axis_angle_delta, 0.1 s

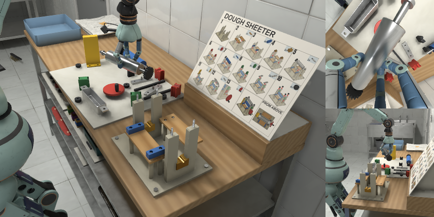R 468 -46 181, -1 3 -100, 94 35 0, 25, tips 0 -47 146, 6 5 146, -4 5 147. Base. Camera 13 -978 660, 46 69 -56, 84 -54 2

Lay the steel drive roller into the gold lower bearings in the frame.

position: -0.9 -3.3 1.2; rotation: -0.04 0.06 -1.00 19.1; gripper: 3.8; thumb: 0.0 3.4 -1.0; index: -3.4 -2.1 -3.5; middle: 3.5 -2.2 -3.7
base: 0.0 0.0 0.0
